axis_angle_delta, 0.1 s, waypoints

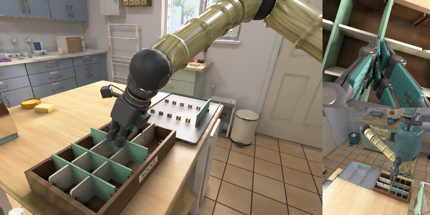R 730 95 945, 47 5 -88, 11 -99 0, 3. Camera 401 371 1226, 50 -76 -41, -83 -56 3

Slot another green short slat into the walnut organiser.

position: 0.0 0.0 -0.8; gripper: 0.0
